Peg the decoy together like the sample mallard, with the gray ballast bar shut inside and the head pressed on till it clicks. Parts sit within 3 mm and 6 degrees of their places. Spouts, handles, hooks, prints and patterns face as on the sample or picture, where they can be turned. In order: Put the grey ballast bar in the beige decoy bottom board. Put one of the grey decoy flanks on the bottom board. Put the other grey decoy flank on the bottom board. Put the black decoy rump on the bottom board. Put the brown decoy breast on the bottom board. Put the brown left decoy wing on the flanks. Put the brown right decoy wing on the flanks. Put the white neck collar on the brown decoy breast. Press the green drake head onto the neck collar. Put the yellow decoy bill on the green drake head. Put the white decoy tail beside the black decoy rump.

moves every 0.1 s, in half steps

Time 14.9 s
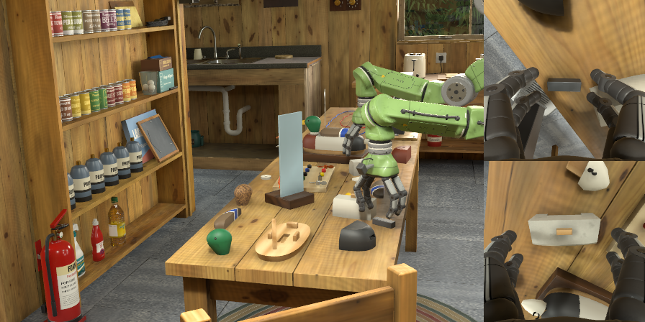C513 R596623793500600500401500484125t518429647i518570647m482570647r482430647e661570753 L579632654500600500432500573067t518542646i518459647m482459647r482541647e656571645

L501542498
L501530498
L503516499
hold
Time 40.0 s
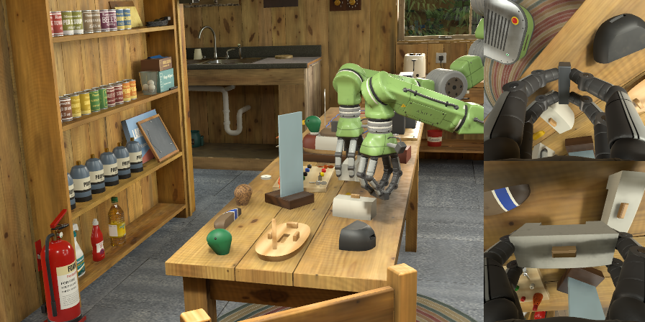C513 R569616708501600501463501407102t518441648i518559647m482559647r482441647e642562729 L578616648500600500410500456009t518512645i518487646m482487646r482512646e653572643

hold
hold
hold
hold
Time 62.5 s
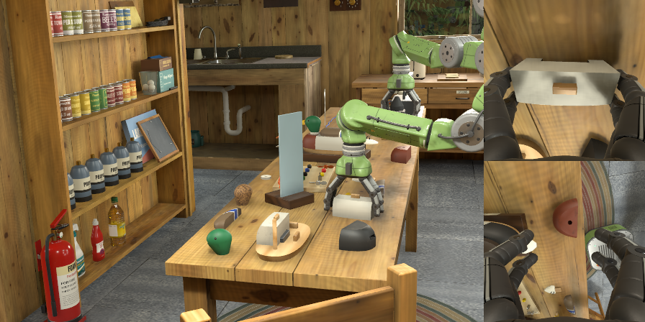C513 R634601834500600500591500460079t519452647i518548647m482547647r482452647e663541762 L567637679500600500589500454122t518569647i518431647m482431646r482569647e634579641

Lt500489500i500512500m500513500r500488500
Lt500492500i500505500m500505500r500495500
Lt500494502i500511502m500511502r500489502
Lt500479503i500540499m500540499r500461500
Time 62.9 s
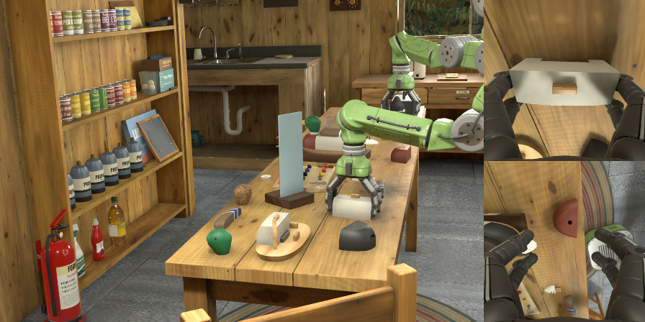C513 R634601834500600500591500460079t519452647i518548647m482547647r482452647e663541762 L567637679500600500589500454106t518561647i518439646m482439646r482561647e634579641

Lt500460499i500565488m500565488r500437489
Lt500452495i500571481m500571481r500429482
hold
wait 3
L501496498
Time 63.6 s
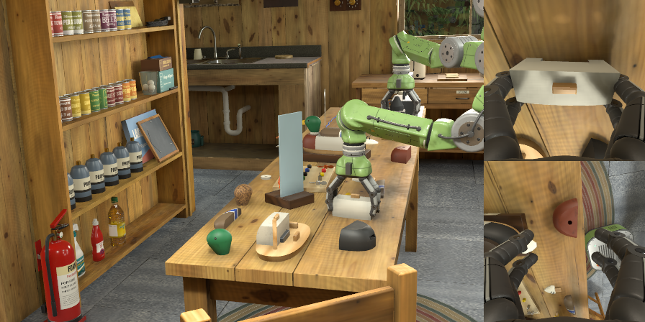C513 R634601834500600500591500460079t519452647i518548647m482547647r482452647e663541762 L567637679500600500589500454102t518559648i518441647m482441647r482559647e634579641

L501490498500502500500
L499476497500506500500
L497462493500512500500
L493442486500528500500
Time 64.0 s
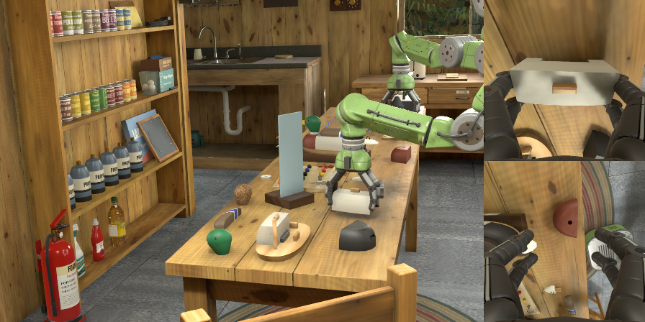C513 R634601834500600500591500460079t519452647i518548647m482547647r482452647e663541762 L566631678500600500585500447102t518559648i518441647m482441647r482559647e634579641

L486424478500546500500
L483416472498562499500
L479422467498572499500
L478446468500576500500
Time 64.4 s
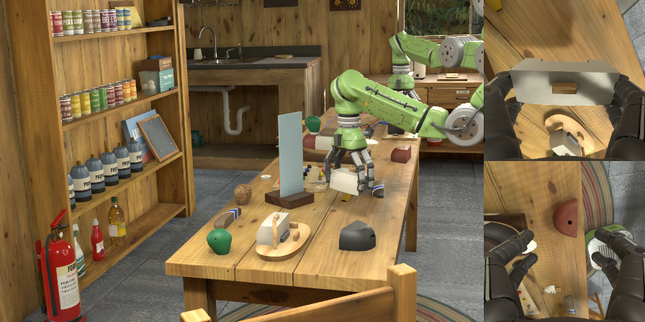C513 R634601834500600500591500460079t519452647i518548647m482547647r482452647e663541762 L562615672500600500553501415102t518559648i518441647m482441647r482559647e630575641

L476472467500576500500
L477490466498578499500
L477496466498578499500
L478498468500576500500
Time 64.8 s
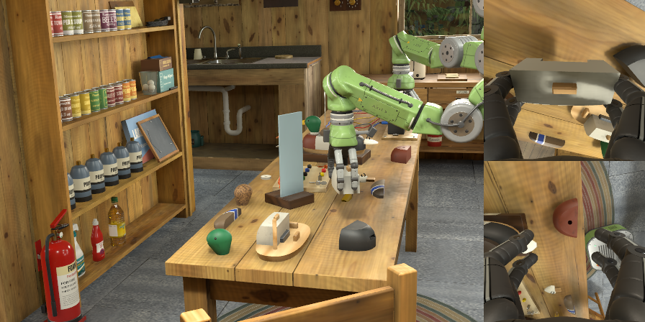C513 R634601834500600500591500460079t519452647i518548647m482547647r482452647e663541762 L557614666501600500499500400102t518559648i518441647m482441647r482559647e626572640

L478498468500576500500
L479498467499576502500
L479498467499576502500
L481498468500576500500
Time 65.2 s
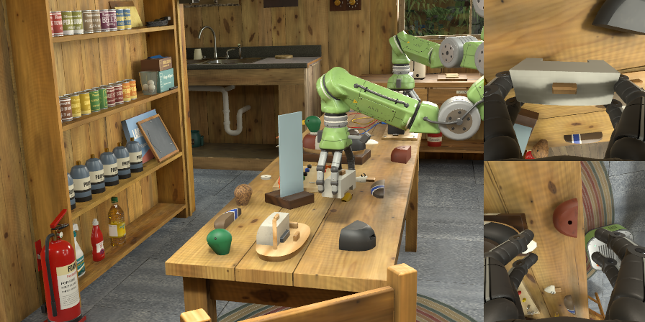C513 R634601834500600500591500460079t519452647i518548647m482547647r482452647e663541762 L552614659500600500446500416102t518559648i518441647m482441647r482559647e624570638

L478496468500576500500
L479498467500576500500
L479498467502576501500
L479498467502576501500
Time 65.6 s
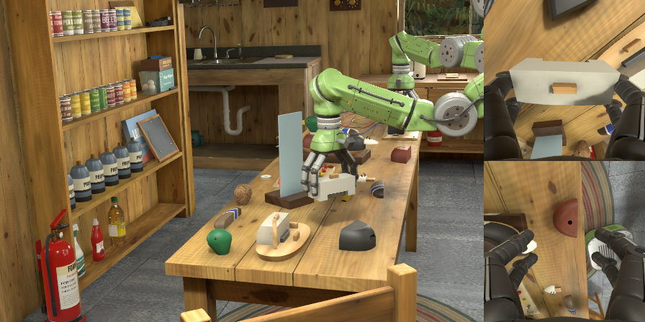C513 R634601834500600500591500460079t519452647i518548647m482547647r482452647e663541762 L547614653501600500410501457102t518559648i518441647m482441647r482559647e620568636

L478498468499576502500
L479498467499576502500
L479498467500576500500
L479498467500576500500
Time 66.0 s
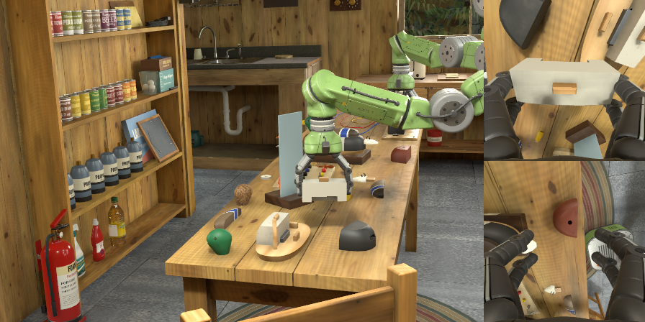C513 R634601834500600500591500460079t519452647i518548647m482547647r482452647e663541762 L542614646501600500401501512102t518559648i518441647m482441647r482559647e617565634

L478498468499576502500
L479498467501576503500
L479496467500576500500
L479498467500576500500
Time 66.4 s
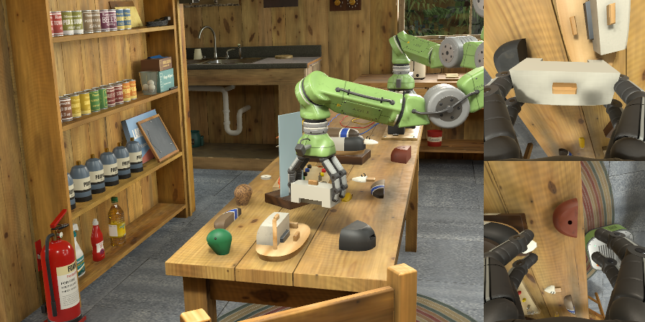C513 R634601834500600500591500460079t519452647i518548647m482547647r482452647e663541762 L537613640501600500422501563102t518559648i518441647m482441647r482559647e613562632

L478498468500576500500
L478498468502576501500
L479496467501576503500
L479498467499576502500
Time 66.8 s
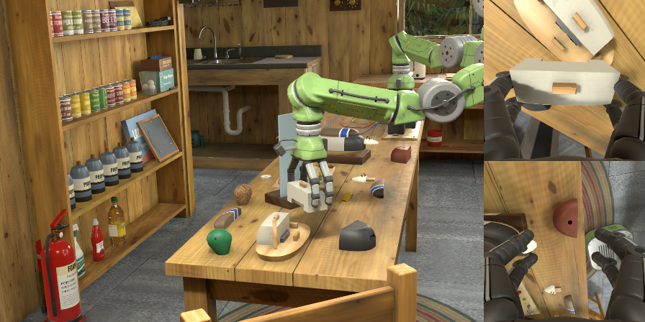C513 R634601834500600500591500460079t519452647i518548647m482547647r482452647e663541762 L532613633500600500467500595102t518559648i518441647m482441647r482559647e609558629

L479500467500576500500
L480504469500574500500
L482514469500570500500
L485536476500556500500
